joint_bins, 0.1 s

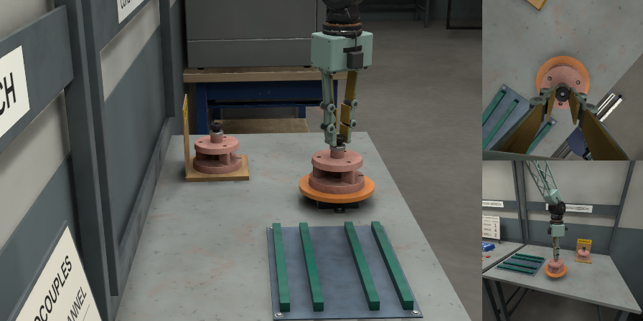R joints 33 47 98 0 35 -153, 715 -442 171, 1 0 -100, -87 -49 -1, 30. Torso joints 280. Base. Camera 943 1118 683, 0 -94 -35, -100 0 -2

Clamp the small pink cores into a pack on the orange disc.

128 128 128 128 128 135 30 128 128 128 128
